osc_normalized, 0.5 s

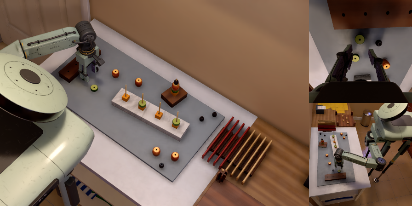R 591 208 71, 0 0 -100, 100 -4 0, 45. Base. Camera -278 -679 1649, 48 30 -82, 60 -80 6

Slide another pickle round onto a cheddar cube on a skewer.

[-0.015, 0.151, -0.101, -0.008, -0.004, 0.203, 0.26, 0.000, 0.000, 0.000]
